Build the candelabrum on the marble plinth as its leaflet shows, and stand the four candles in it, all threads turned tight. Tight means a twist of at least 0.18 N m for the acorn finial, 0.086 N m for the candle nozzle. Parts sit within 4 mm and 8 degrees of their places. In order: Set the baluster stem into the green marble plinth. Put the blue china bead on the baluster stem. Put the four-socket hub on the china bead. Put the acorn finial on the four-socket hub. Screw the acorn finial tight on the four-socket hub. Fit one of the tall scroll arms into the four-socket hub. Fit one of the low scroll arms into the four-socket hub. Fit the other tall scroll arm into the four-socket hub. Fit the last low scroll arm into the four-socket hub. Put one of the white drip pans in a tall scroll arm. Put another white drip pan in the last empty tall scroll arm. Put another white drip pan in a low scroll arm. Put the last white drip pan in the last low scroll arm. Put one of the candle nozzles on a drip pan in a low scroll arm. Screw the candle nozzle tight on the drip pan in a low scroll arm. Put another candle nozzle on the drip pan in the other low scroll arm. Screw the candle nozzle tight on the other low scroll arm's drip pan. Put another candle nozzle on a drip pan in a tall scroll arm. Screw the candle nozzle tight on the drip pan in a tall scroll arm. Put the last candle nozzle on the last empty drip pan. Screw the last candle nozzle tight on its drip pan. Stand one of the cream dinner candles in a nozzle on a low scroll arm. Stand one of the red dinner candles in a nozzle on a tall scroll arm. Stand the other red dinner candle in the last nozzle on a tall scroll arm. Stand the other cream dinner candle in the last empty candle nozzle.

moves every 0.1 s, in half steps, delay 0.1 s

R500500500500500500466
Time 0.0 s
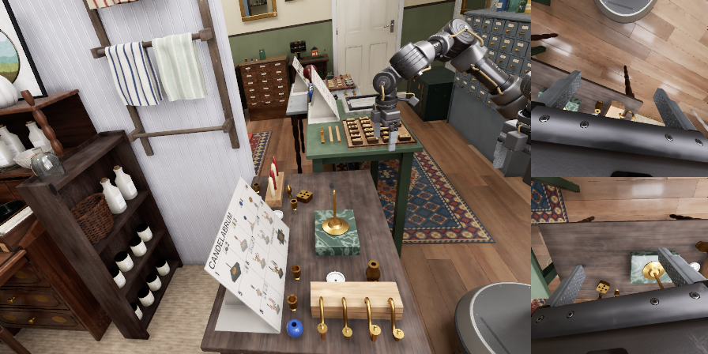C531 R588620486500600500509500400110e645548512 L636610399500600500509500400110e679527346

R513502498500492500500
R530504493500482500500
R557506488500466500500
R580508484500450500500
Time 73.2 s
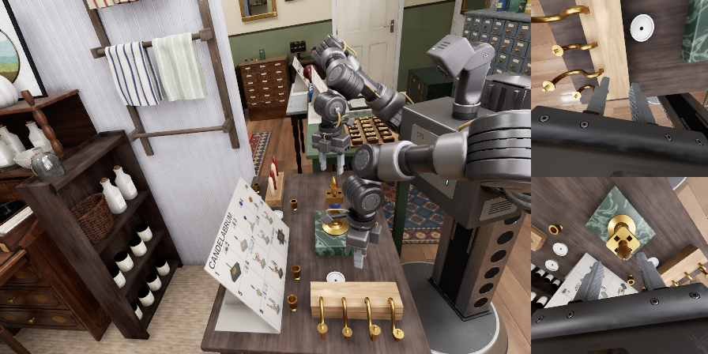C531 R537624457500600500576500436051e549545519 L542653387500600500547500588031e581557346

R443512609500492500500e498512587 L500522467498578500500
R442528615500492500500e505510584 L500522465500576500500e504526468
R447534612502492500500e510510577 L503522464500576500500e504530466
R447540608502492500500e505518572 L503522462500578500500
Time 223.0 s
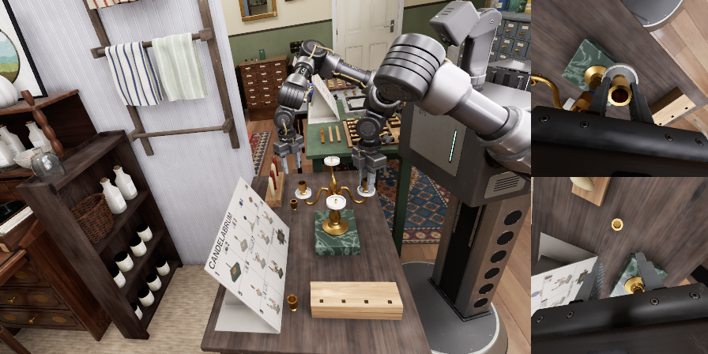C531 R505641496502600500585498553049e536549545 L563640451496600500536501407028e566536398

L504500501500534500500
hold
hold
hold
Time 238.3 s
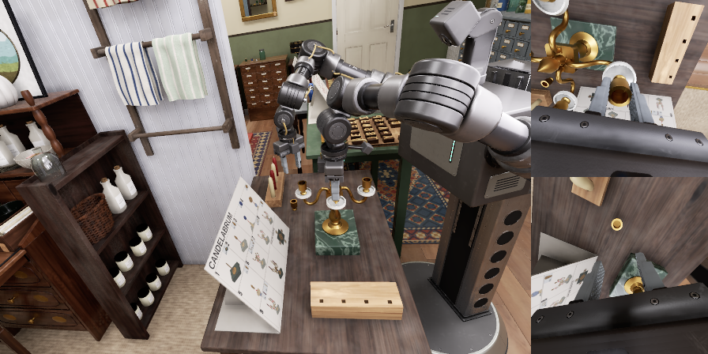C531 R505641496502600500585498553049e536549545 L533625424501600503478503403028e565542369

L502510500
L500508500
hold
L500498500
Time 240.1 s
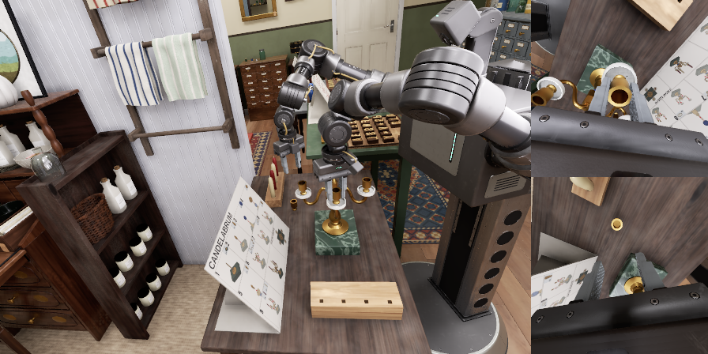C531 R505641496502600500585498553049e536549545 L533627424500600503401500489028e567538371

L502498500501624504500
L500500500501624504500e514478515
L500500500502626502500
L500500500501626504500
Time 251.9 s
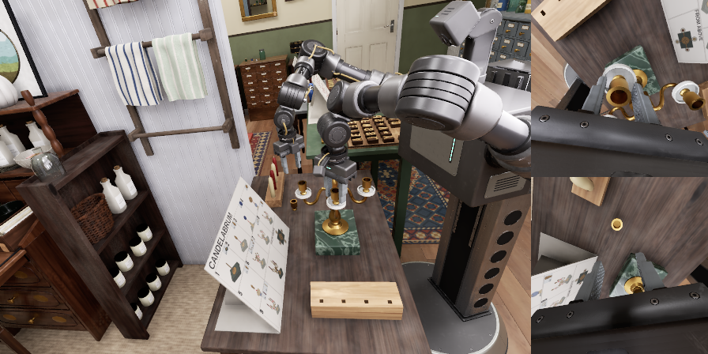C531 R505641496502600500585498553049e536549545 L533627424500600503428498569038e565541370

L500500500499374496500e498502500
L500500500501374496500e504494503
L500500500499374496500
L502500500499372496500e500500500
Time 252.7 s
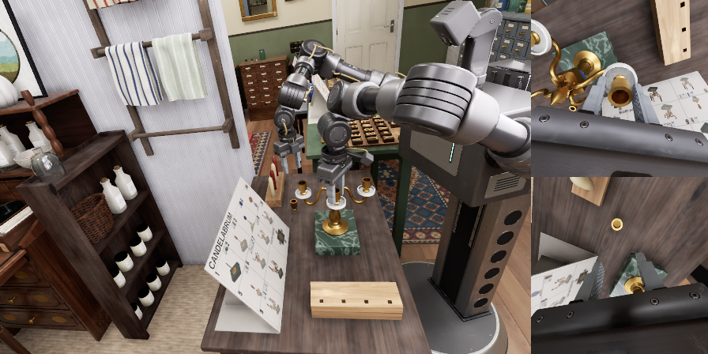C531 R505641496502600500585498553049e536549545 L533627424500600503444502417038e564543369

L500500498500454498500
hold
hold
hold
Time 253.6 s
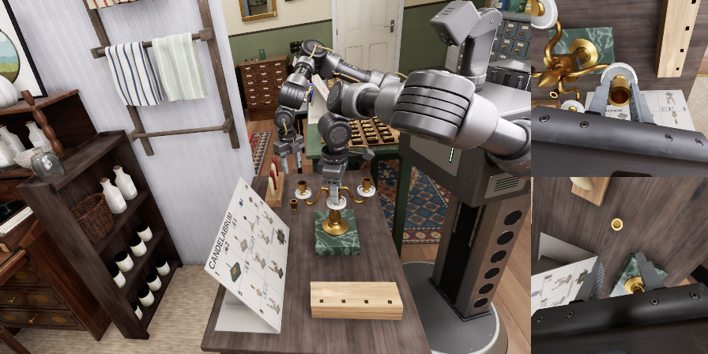C531 R505641496502600500585498553049e536549545 L533627424500600503462503408028e563545368

L502500500499614504500
L502500500499624504500e512480510
L500500500499628504500
L500500500499628504500
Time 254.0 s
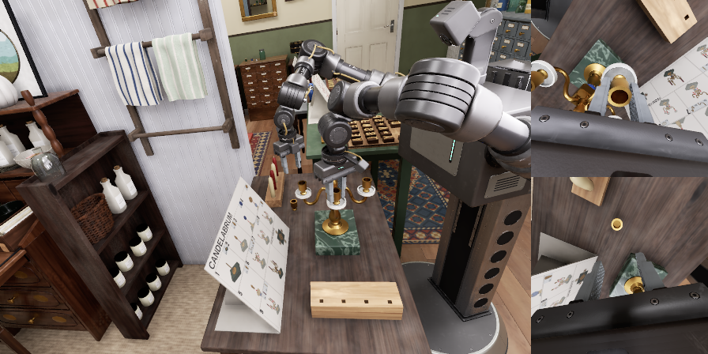C531 R505641496502600500585498553049e536549545 L533627424500600504406501467028e565542369

L500500500499628504500e512478512
L500500500499628504500
L500500500499628504500
L500500500499628504500e512480514
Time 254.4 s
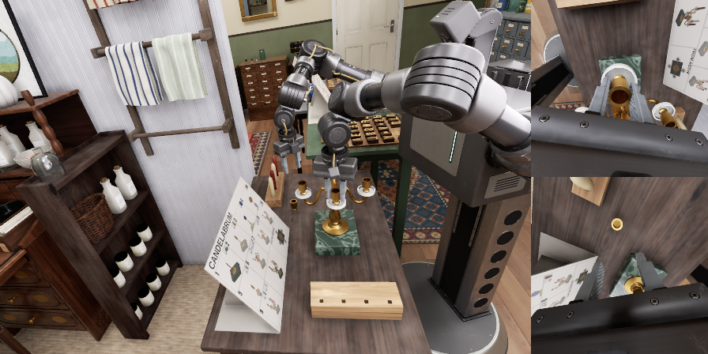C531 R505641496502600500585498553049e536549545 L533627424500600503415498552028e567538372

L500500500499626504500
L500500500499628504500
L500500500499628504500e513478517
L500500500501626504500
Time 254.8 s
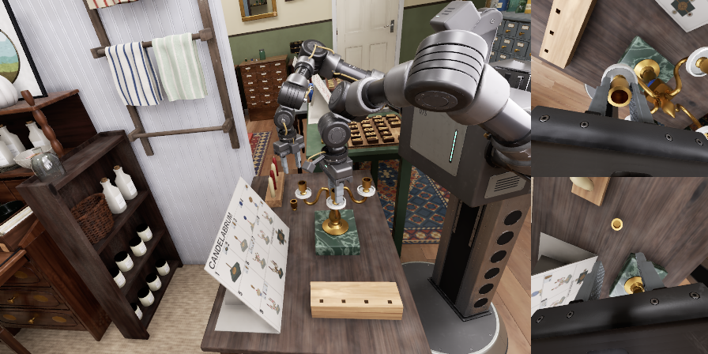C531 R505641496502600500585498553049e536549545 L533627424501600503486497599028e569534374

L500500500501628504500
L500500500499628504500e515480519
L500500500499628504500
L500500500501626504500
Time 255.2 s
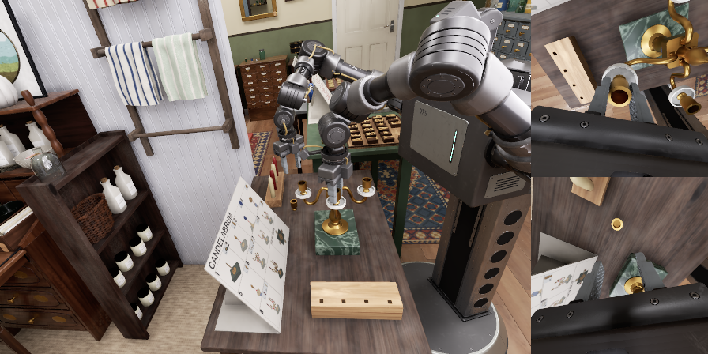C531 R505641496502600500585498553049e536549545 L533627424501600503567497574028e572530377

L500500500501628504500
L502500500501628504500e506492509
L502500500501626504500
L500500500501626504500e498502500
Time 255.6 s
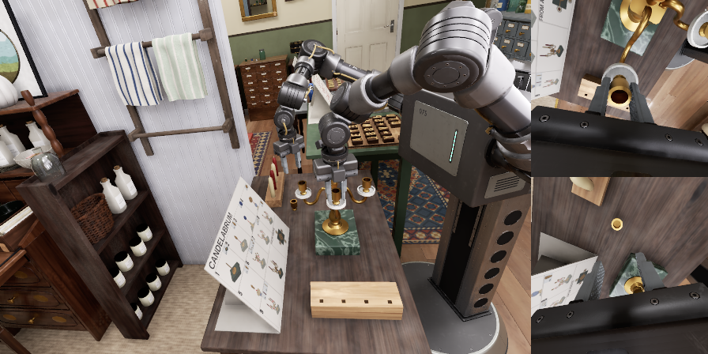C531 R505641496502600500585498553049e536549545 L533627423500600503600500496028e574527380

L500500502499628504500
L500500502499628504500
L500500500502624502500
L502500500500606502500
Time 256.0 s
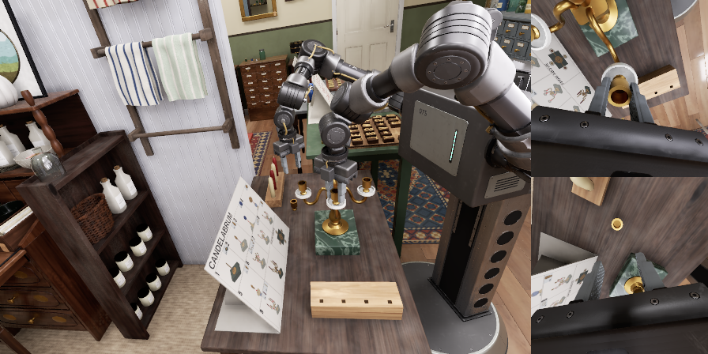C531 R505641496502600500585498553049e536549545 L533628424500600503561503420028e575526381

L500500500500580502500
L500500500500546502500
L500500500
hold
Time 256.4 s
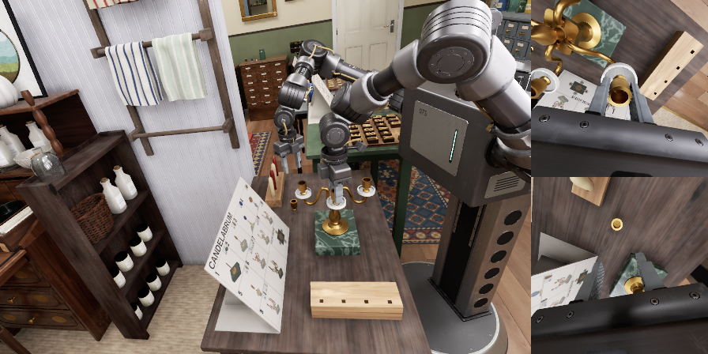C531 R505641496502600500585498553049e536549545 L533628424500600503517503401028e576525383

L500500500500500500500
hold
hold
L500500500500500500510
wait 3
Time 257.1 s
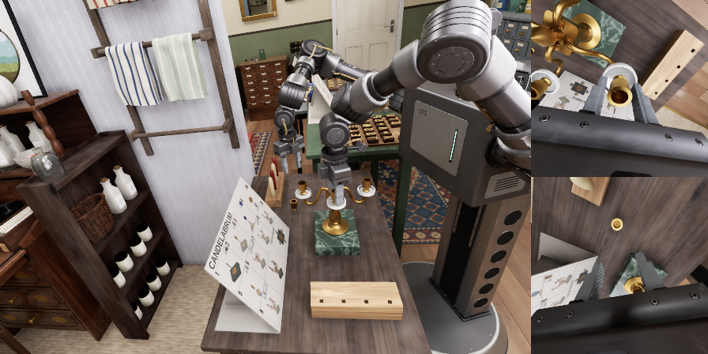C531 R505641496502600500585498553049e536549545 L533628424500600503516503401038e576525383

L500500500500484500500
L502500500500454498500
L502500500498422498500
L500500500499398496500e492510488
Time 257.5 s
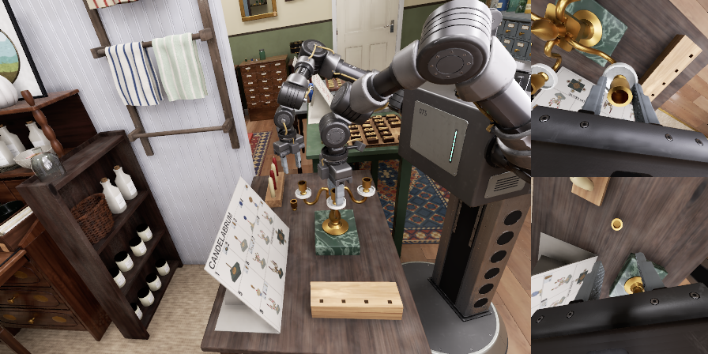C531 R505641496502600500585498553049e536549545 L533628424500600503529503404038e576525383

L500500500499384496500
L500500500500378498500
L500500500498378498500
L500500498499378496500
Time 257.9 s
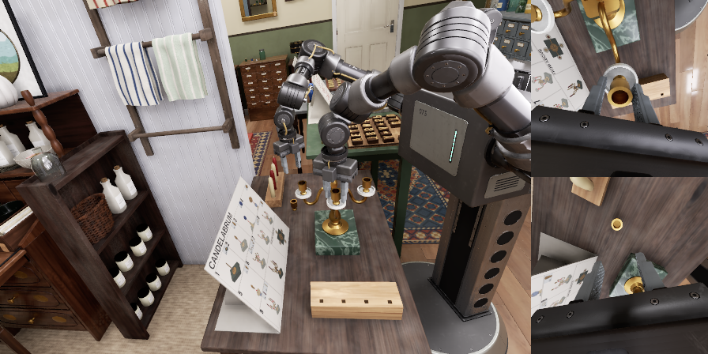C531 R505641496502600500585498553049e536549545 L533628424500600503587501451038e574528380

L500500500501378496500e488516486
L500500500500378498500
L502498500498390498500
L502500500498408498500
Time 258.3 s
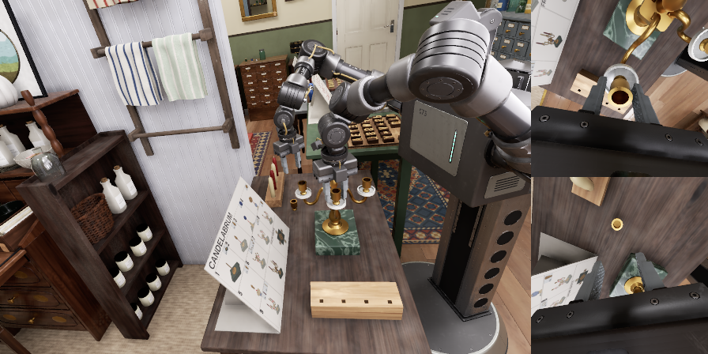C531 R505641496502600500585498553049e536549545 L533628424500600503598499521038e571531376

L500500500500438498479
hold
L500500500500492500500
hold
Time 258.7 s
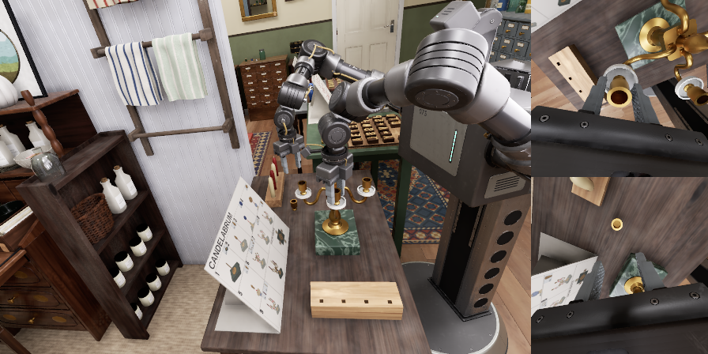C531 R505641496502600500585498553049e536549545 L533628424500600503571497571033e570534374

hold
hold
L500500500500516500500
L500500500500544502500
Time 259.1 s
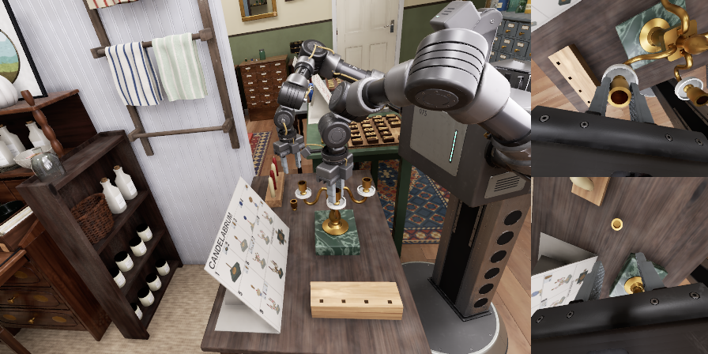C531 R505641496502600500585498553049e536549545 L533628424500600503571498571028e570534374

L500500500500576502500
L500500500500602502500e513480517
L500500500499614504500
L502500500499620504500
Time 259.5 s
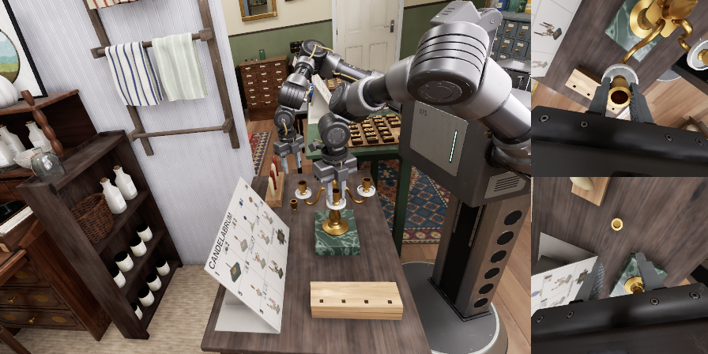C531 R505641496502600500585498553049e536549545 L533628424500600503597499522028e571532376

L502500500499608504500
L500500500500588502500
L500500500500568502500
L500500500500552502500
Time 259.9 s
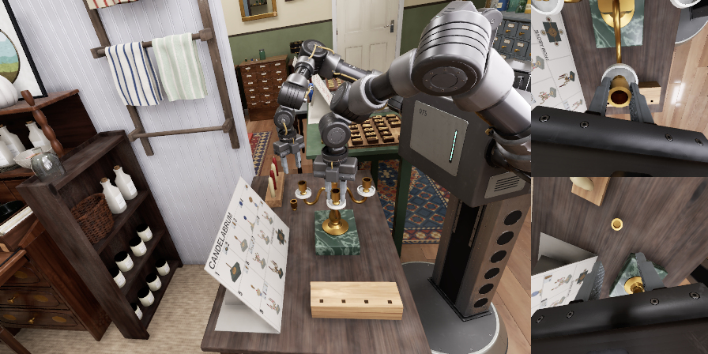C531 R505641496502600500585498553049e536549545 L533628424500600503589501455028e573529379

L500500500500544502500e508490512
L500500500500542500500
L500500500500542500500
L500500500500542502500
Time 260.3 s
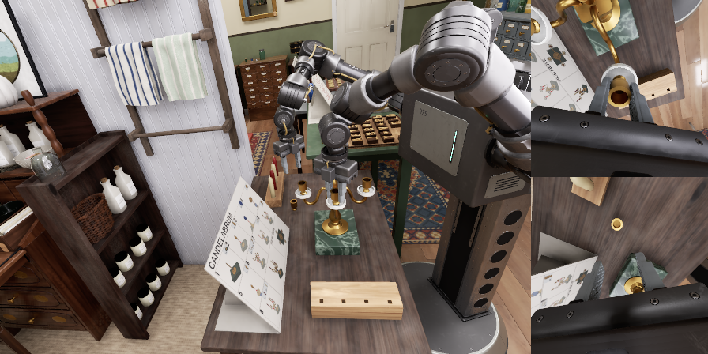C531 R505641496502600500585498553049e536549545 L533628424500600503571502430028e574527381

L500500500500532502500
L502500500500518500500
hold
hold
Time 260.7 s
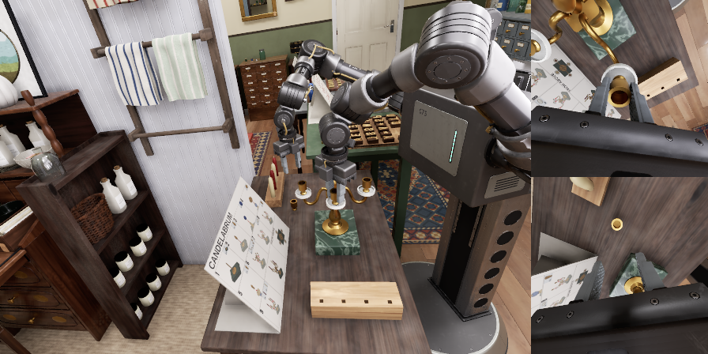C531 R505641496502600500585498553049e536549545 L533628424500600503558503418028e575526381

L502500498500502500513
hold
hold
hold
R500502500500498500500 L500496500
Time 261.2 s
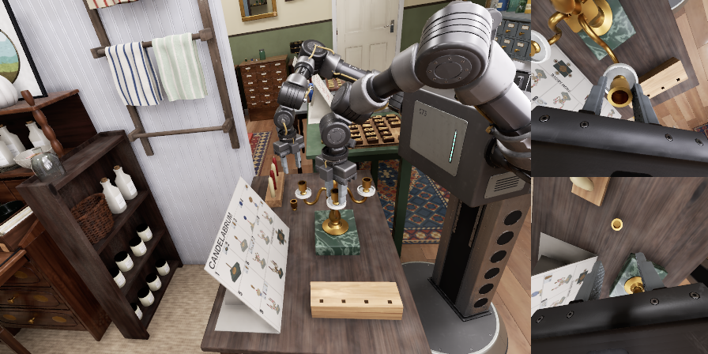C531 R505641496502600500585498553049e536549545 L533628424500600503557503418041e575526381

R500510502500488500500 L500482500
R499520504500474500500 L500462500
R497534506500454502500e486530508 L503440494
R497548508498438502500 L510426488
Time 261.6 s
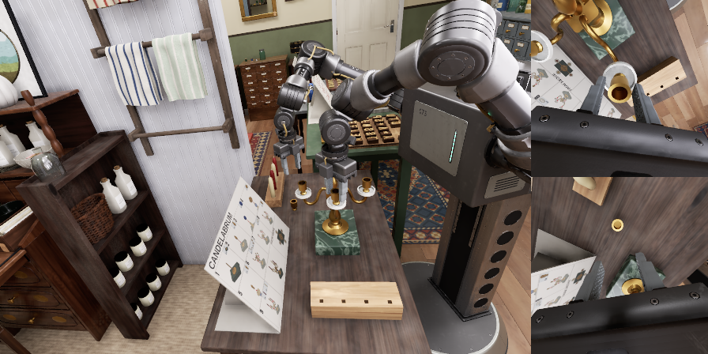C531 R505643497502600500580498560049e535550545 L533624424500600503557503418041e577525381

R496560509498428502500e482544509 L531430467
R496562511500422502500e482548509 L551440444
R496564509500418502500e482548507 L571452424e563478412
R495564507500418502500e482554509 L579460415e560494393
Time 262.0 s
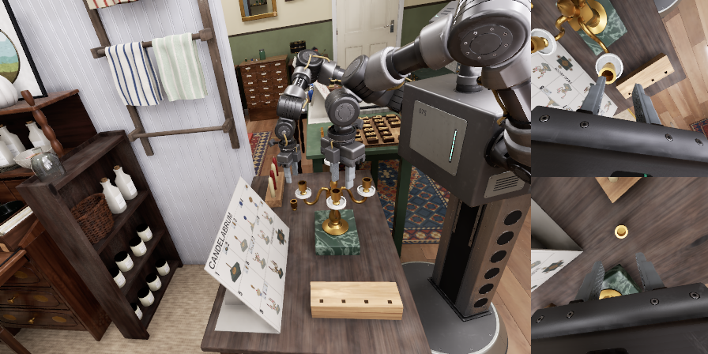C531 R504654499502600500544500590049e532559547 L539611418500600503557503418041e587517375

R494564509500418502500e485550505 L584472412e558510385
R494566511500418502500 L584482410e562518385
R496566511500426502500 L586494408e558530385
R497562508500440502500e489550504 L586504410e560534395
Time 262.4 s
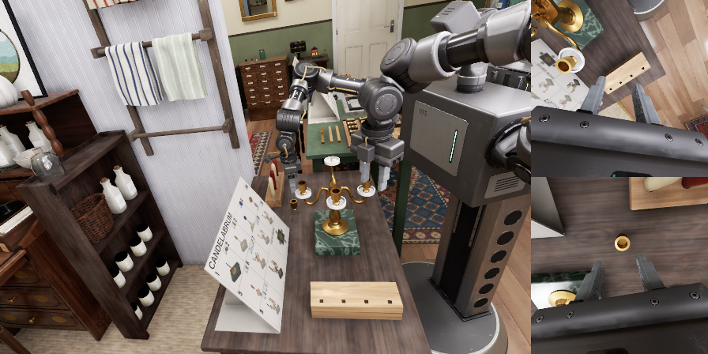C531 R503667500501600500488500599049e529568548 L555604401499600504557503418041e600518353

R497554504500464502500e491550506 L578510417e554542404
R500544502500484500500 L568512429e549542422
R498524500 L550510448e539532444
R500510500 L533508465e530518469
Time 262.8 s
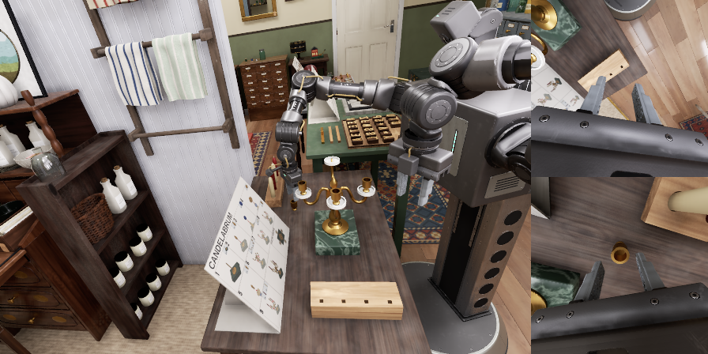C531 R502678501500600500460500592049e527577548 L571606384499600504557503418041e612525333

L517504483
hold
L500500500
hold
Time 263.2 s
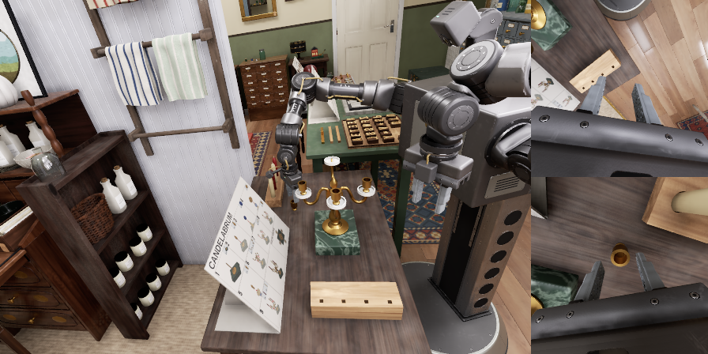C531 R502680501500600500460500592049e526578547 L575607380500600503557503418041e616528328

hold
hold
R500510500
R500522502
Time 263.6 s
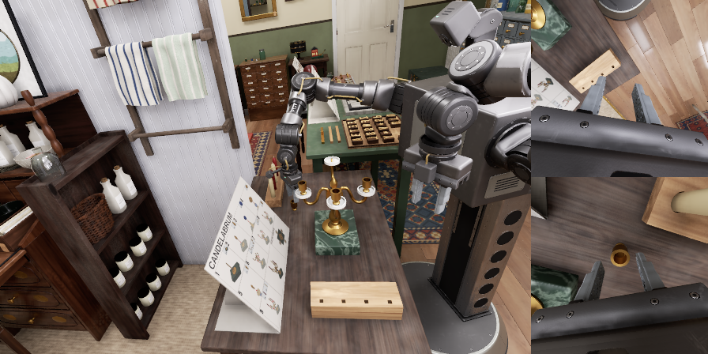C531 R502680501500600500460500592049e526578547 L575607380500600503557503418041e616528329

R500536502 L500500500
R500542500
R500540500
R502532500500502502468
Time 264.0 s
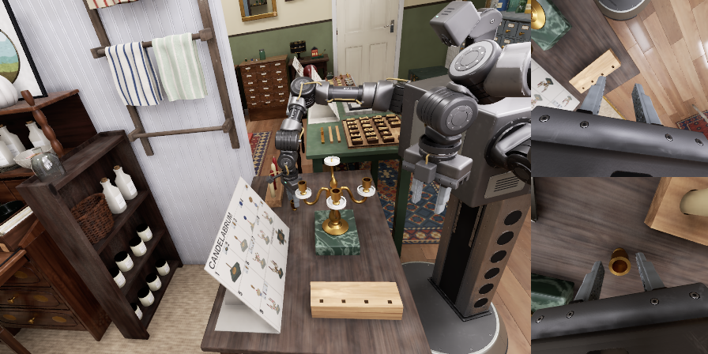C531 R502687501500600500460500592049e526582547 L575607380500600503557503418041e616528328

R502518500
hold
hold
hold
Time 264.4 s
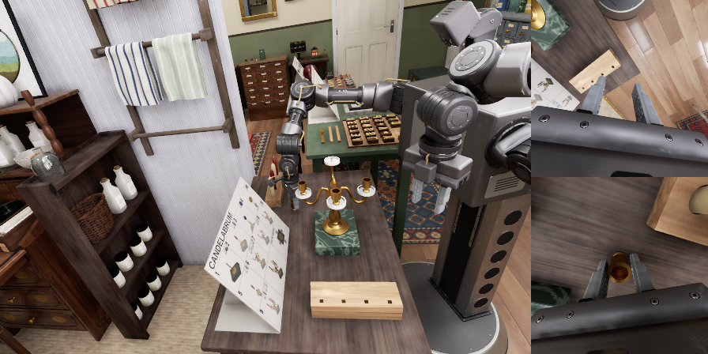C531 R502690502500600500461500592029e525585546 L575607380500600503557503418041e616528328

hold
R500496500
R500480500
R500460500500494500500
R507438497500476500500
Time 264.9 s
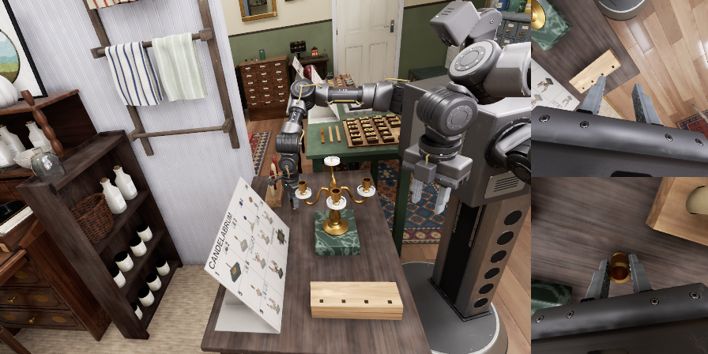C531 R502688501499600500461500592028e525584547 L575607380500600503557503418041e616528328

R513422494500456500500
R520416491500438500500
R524418490500426500500e517430505
R527424489500420498500e518432501
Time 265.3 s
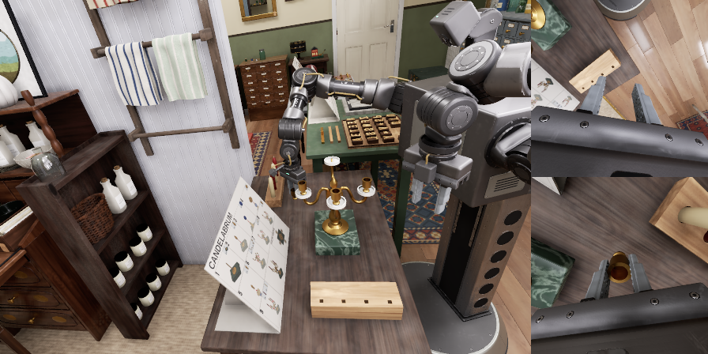C531 R505673500499600500433500574028e528574549 L575607380500600503557503418041e616528329

R525424488500420498500e520434500
R524424490500420500500e522438500
R524422490498420500500e526438505
R526424491498420500500
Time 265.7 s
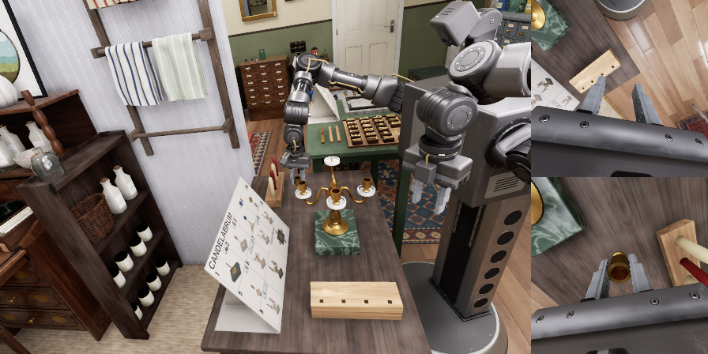C531 R510657498499600499404500527028e532561549 L575607380500600503557503418041e616528329

R526426491500420500500
R527426489500420502500
R527426489500420502500
R529428487500420500500e533446498
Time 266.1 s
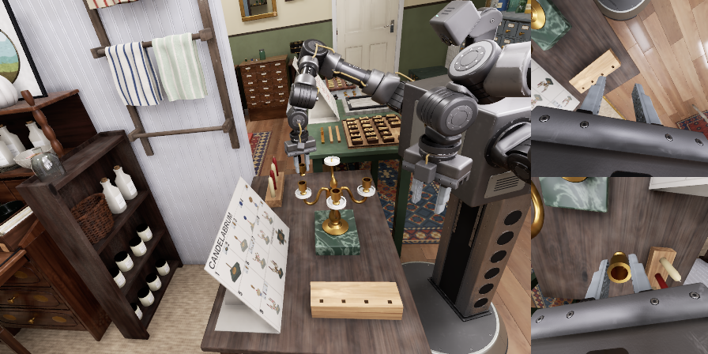C531 R515642496499600498404499473028e537549550 L575607380500600503557503418041e616528328

R531430487500420500500e535446496
R535432486500420502500e535450496
R537434485500420502500e535454498
R542442483500420502500e533458496
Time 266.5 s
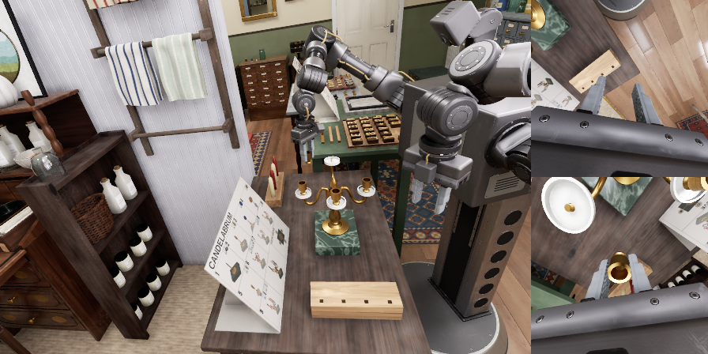C531 R522628494499600498433498426028e544539550 L575607380500600503557503418041e616528328

R546448480500420502500e533460496
R555456476500420502500
R562464475500422500500
R557480478500432500500
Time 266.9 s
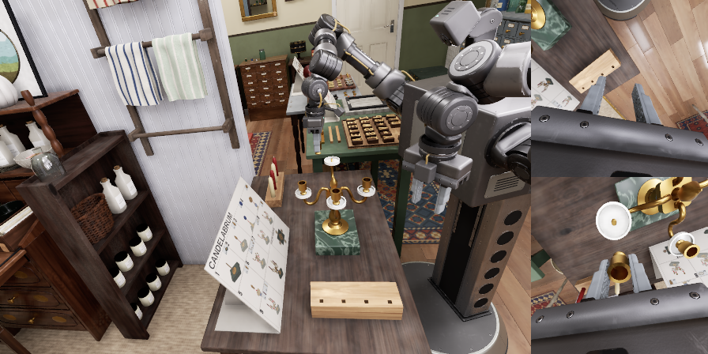C531 R532618489499600497483497402028e551531549 L575607380500600503557503418041e616528328

R544496482500446500500
R527514489500468500500
R511526496
R502522498
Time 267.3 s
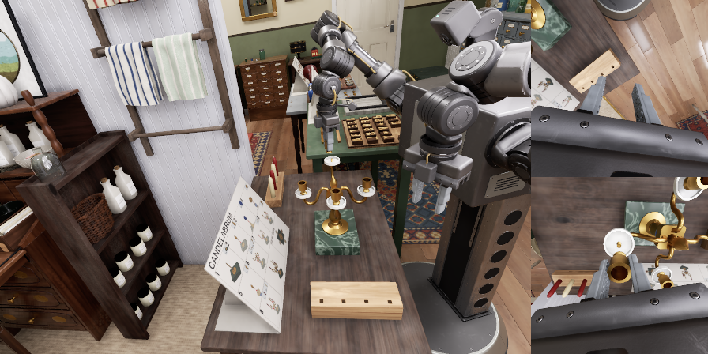C531 R540619486500600497515497401028e552528548 L575607380500600503557503418041e616528328

hold
hold
hold
R502500500
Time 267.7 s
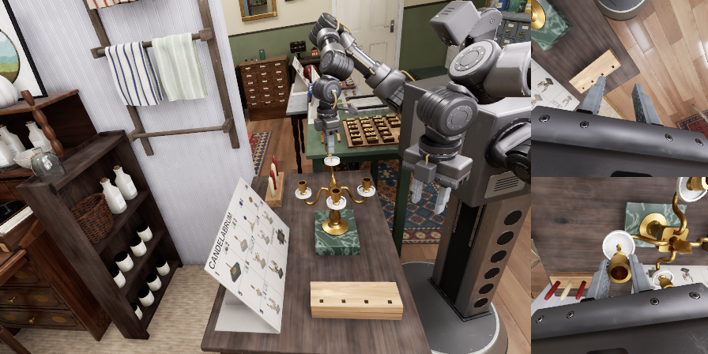C531 R540621486500600497515497401028e551530547 L575607380500600503557503418041e616528328

R504502501
R508504499
R510506500e504496499
R510506500
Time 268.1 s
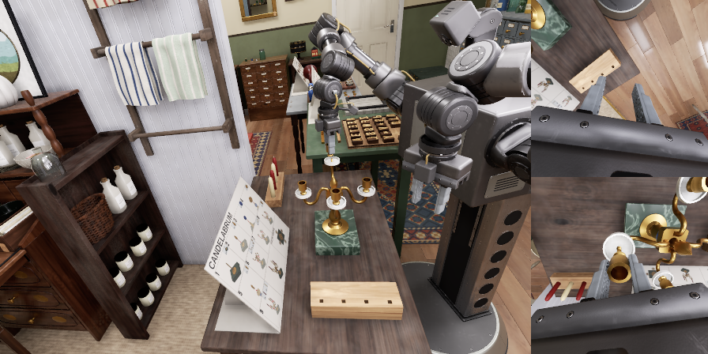C531 R541621486500600497514497401028e551530547 L575607380500600503557503418041e616528328

R506508499
R502508498
R500510500
R500510500
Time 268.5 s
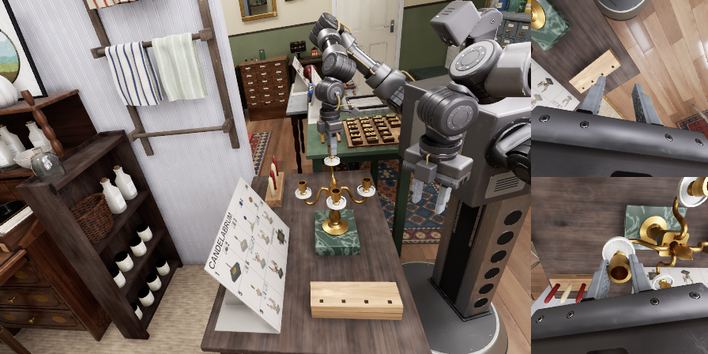C531 R542623486500600497514497401028e551530547 L575607380500600503557503418041e616528328

R502512500
R502512500
R500510500
R500500500
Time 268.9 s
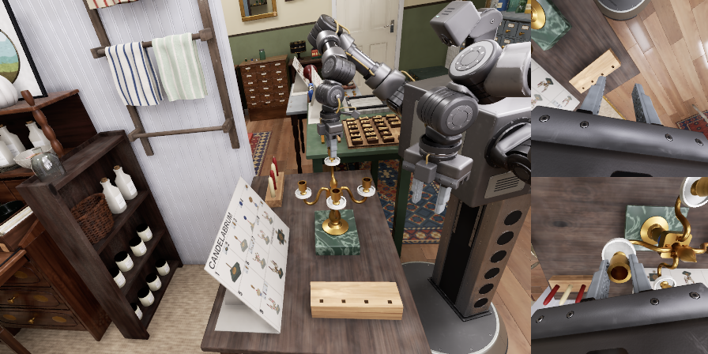C531 R542625486500600497514497401028e550531546 L575607380500600503557503418041e616528328

hold
hold
hold
hold
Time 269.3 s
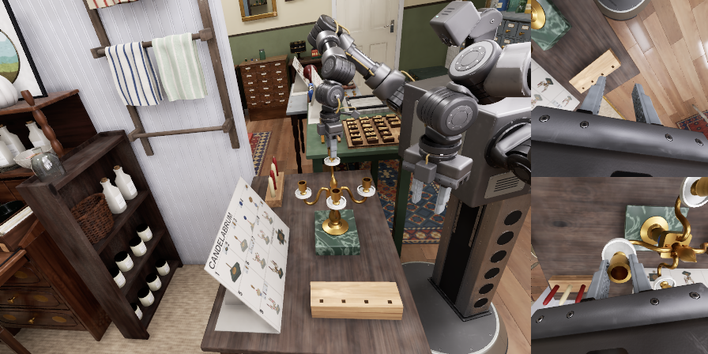C531 R542625486500600497514497401028e549531546 L575607380500600503557503418041e616528329

hold
R500486500
R498476500
R490476500500498500500
R484486501
